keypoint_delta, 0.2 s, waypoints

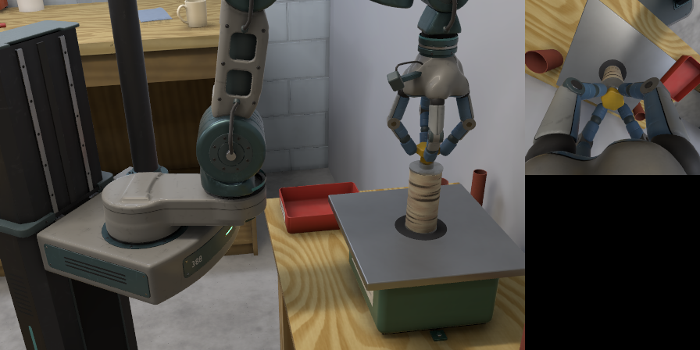R 265 402 906, 0 100 0, 13 0 99, 34, tips 0 -26 157, 27 0 157, 0 27 158, -26 0 157. Base. Camera 712, -2 44 90, 100 4 0

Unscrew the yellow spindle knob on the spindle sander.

R500500500520500517480500484t500515494i477500489m500476488r522500489 B500500500
